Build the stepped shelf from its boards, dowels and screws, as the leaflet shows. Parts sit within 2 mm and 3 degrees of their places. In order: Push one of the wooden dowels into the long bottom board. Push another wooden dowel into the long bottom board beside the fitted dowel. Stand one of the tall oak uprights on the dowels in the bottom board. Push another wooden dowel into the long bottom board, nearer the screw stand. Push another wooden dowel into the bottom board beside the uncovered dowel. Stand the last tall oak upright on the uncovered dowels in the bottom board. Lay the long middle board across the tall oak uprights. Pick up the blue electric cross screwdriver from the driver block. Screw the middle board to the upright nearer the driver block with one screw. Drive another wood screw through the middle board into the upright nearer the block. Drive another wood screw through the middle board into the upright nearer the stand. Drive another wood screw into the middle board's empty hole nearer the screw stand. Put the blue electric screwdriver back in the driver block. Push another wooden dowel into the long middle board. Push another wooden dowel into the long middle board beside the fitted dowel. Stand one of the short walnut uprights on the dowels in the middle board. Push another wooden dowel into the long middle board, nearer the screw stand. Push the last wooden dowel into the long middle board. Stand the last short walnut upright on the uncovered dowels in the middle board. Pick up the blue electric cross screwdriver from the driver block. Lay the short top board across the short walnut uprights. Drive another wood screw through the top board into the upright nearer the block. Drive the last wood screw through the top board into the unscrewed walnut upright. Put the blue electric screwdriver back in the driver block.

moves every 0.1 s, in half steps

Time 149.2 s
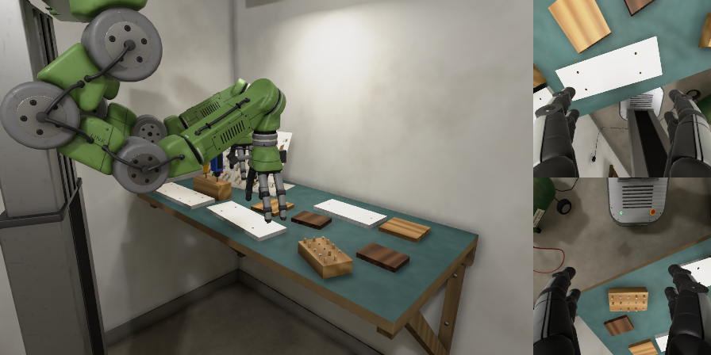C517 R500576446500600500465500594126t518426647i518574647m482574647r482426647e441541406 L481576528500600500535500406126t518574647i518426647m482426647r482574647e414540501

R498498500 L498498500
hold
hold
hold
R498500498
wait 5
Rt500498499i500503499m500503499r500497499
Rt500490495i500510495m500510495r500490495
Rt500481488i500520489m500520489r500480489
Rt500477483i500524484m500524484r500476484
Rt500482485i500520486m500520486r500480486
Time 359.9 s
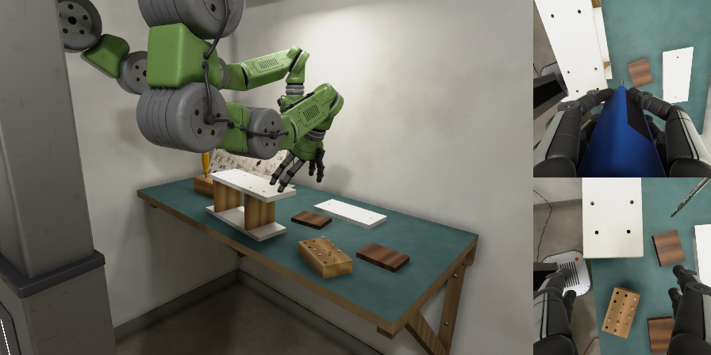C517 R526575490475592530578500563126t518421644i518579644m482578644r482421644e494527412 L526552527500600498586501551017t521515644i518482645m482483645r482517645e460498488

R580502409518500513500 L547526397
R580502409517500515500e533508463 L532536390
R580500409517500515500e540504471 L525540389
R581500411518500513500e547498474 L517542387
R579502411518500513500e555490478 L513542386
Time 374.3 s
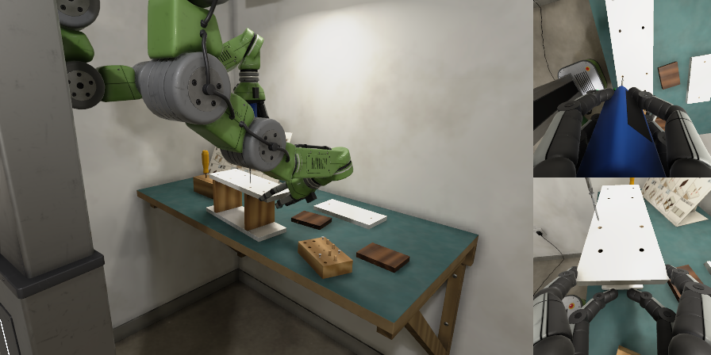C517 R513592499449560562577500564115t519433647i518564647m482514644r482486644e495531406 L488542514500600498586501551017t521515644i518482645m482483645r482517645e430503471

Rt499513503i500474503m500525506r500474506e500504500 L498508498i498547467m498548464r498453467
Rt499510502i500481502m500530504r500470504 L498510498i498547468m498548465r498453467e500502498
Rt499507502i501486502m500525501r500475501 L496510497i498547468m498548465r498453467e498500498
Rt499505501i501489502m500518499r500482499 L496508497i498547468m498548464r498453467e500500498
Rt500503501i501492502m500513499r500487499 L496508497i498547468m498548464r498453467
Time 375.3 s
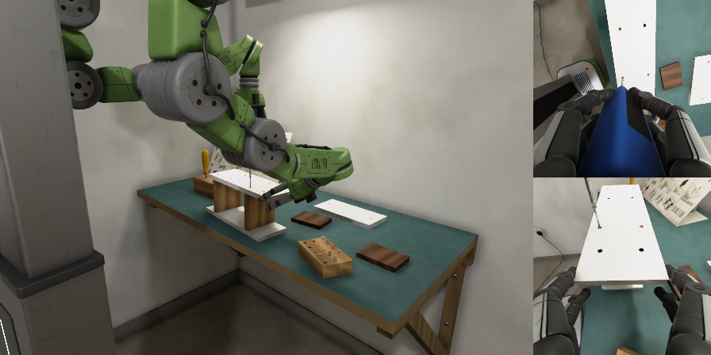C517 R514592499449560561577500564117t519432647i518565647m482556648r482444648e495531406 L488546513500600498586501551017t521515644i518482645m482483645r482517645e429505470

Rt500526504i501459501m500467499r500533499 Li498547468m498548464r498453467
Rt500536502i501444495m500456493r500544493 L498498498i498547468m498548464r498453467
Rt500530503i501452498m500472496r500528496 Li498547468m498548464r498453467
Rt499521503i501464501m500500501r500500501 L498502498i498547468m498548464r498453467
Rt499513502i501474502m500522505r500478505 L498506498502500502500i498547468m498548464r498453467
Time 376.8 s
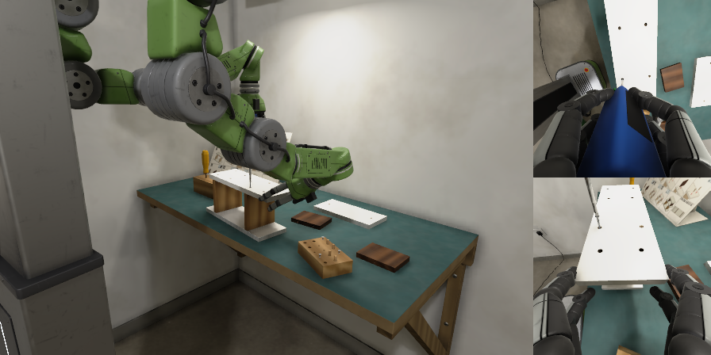C517 R514592499449560562577500563115t519433647i518564647m482546649r482455649e495531407 L489550513500600499586501552017t521515644i518482645m482483645r482517645e429508470

Rt500536502i501444495m500457493r500543493 Li498547468m498548464r498453467
Rt499529502i501453498m500478496r500522496 L494520497i497547468m498548464r498453467
R500500502t499519503i501465501m500505502r500494502 L494522499i497547468m498548464r497453467
Rt499512502i501475502m500525505r500474505 L494526499m500547466
Rt499509502i501482502m500528504r500471504 L494528499
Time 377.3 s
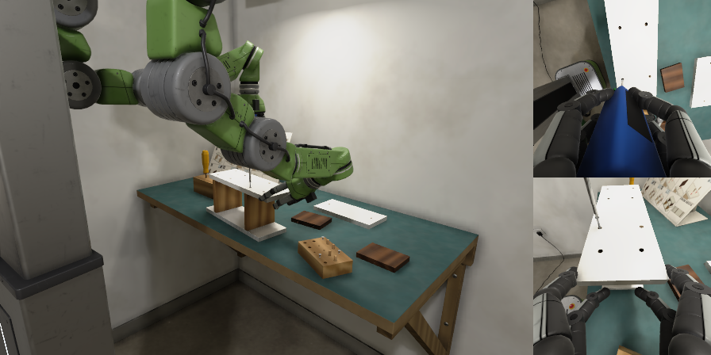C517 R513592499449560562577501563116t518432646i518564647m482532649r482468649e495531407 L488550513500600499586500552017t521515644i518482645m482483645r482517645e429508470

Rt499506502i501486502m500523501r500477501 L494532499
Rt500504502i501490502m500517499r500484499 L494534499
R501502504t500503502i501492502m500512499r500488499 L494534499
Rt500502501i501493501m500510499r500491499 L494534499
Ri501495501m500507499r500493499
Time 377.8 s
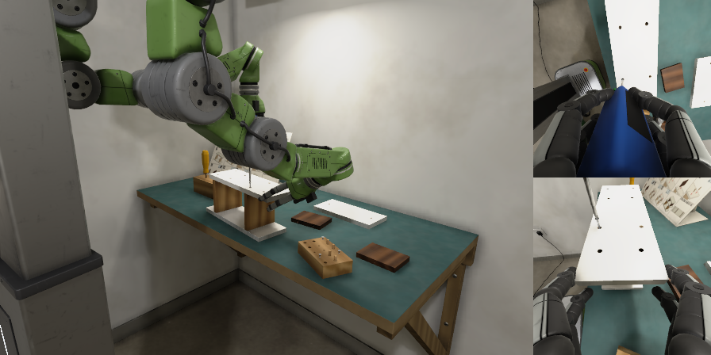C517 R514592499449560562577500564118t519430647i518565647m482555648r482445649e496530408 L488551513500600499585500552017t521515644i518482645m482483645r482517645e429509470

Rt499505501i501492501m500502499r500498499
Rt499511503i501483503m500491501r500509501
Rt500521503i501467502m500474500r500525500
Rt500532503i501451498m500460496r500540496
Rt500530503i501455499m500470496r500530496
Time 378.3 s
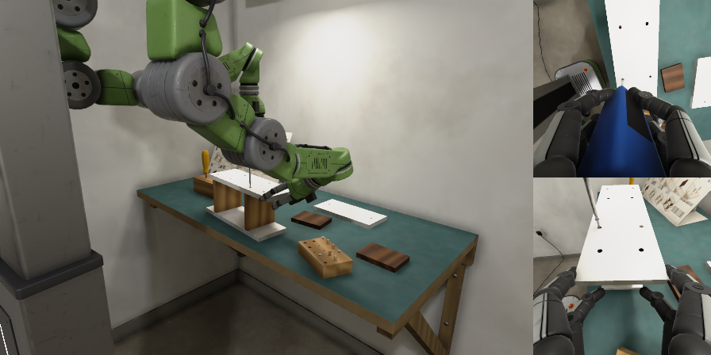C517 R513592499449560562577500563114t518433647i518564647m482527647r482472647e495531407 L488551513500600499585500552017t521515644i518482645m482483645r482517645e429509470

R500500502t500522503i501464501m500493500r500507500
Rt500516503i501472502m500514503r500486503
Rt499510502i501480502m500523503r500477503
Rt499508502i501486502m500523501r500477501
Rt499506502i501489502m500519500r500481500
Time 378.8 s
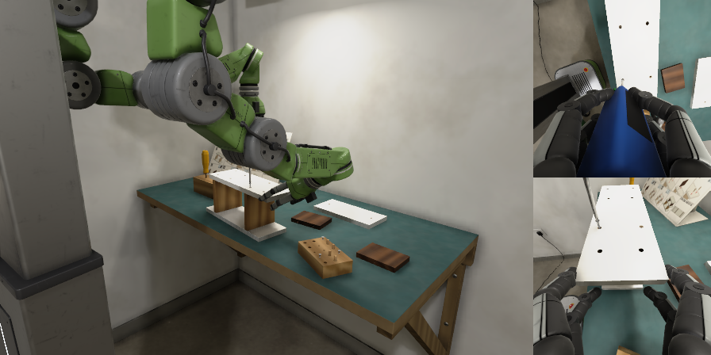C517 R514592499449560562577501563117t518431646i518564647m482544649r482456649e495531407 L488552513500600499585500552017t521515644i518482645m482483645r482517645e429509470

Rt500505502i501492502m500514499r500486499 L494528499
Rt500504502i501494502m500510499r500490499 L494530499
Rt500503501i501495501m500507499r500493499 L494532499
Ri501496501m500506499r500494499 L494534499
Rt499506501i502489502m500498500r500502500 L494534499
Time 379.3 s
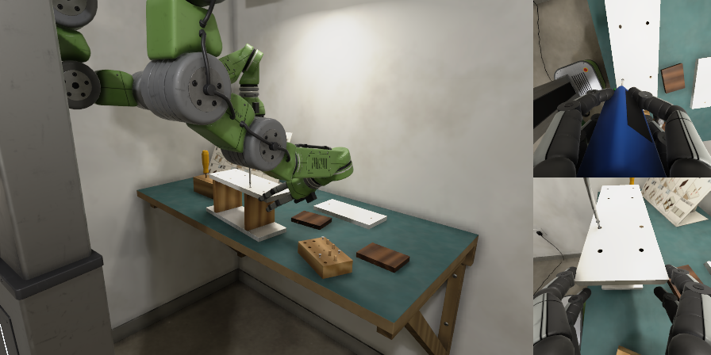C517 R513592499449560562577500563118t519431647i518565647m482557648r482442648e495531407 L488552513500600499585500552017t521515644i518481645m482483645r482517645e429510470

Rt499514503i502476503m500484501r500516501 L494534499
Rt500525503i502458500m500466499r500534499 L494536501
Rt500535503i501445496m500456494r500544494
Rt500530503i501453498m500473496r500527496 L494536499
Rt500520503i501465501m500501501r500499501
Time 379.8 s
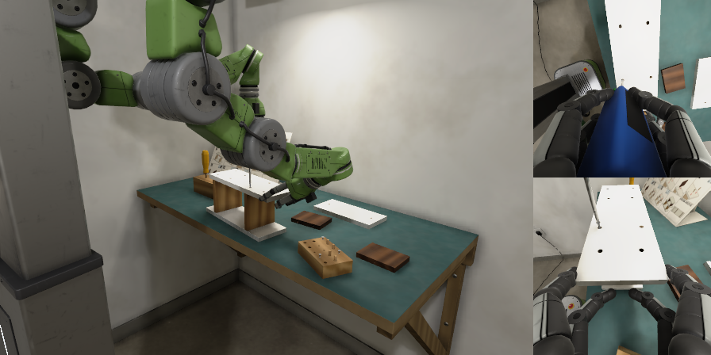C517 R513592499449560562577500563114t518433647i518564647m482516645r482484645e495531407 L488553513500600499585500552017t521515644i518481645m482483645r482517645e429510470

Rt500512502i501477502m500524504r500476504 L494536499
Rt500508502i501483502m500529503r500471503
Rt499506502i501487502m500524501r500476501
Rt499504502i501490502m500517500r500483500
Rt499504501i501492501m500512499r500488499 L494536499
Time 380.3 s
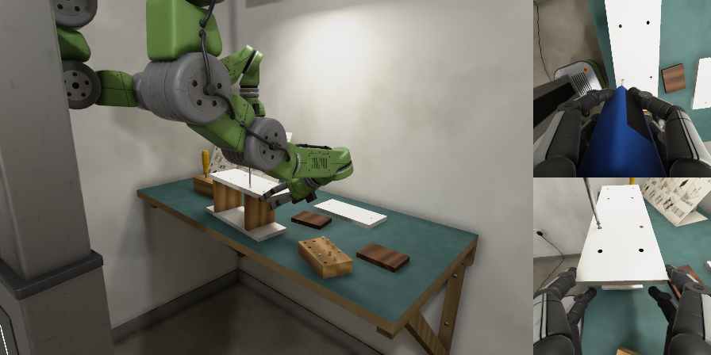C517 R514592499449560562577500563118t518430646i518564647m482550649r482450649e495531407 L488553513500600499585500552017t521515644i518481645m482483645r482517645e429510470

Rt500503501i501494501m500509499r500491499
Ri501495501m500507499r500493499
Ri501492501m500503499r500497499
Rt500508502i501485502m500493500r500507500
Rt500517504i501472503m500479501r500521501
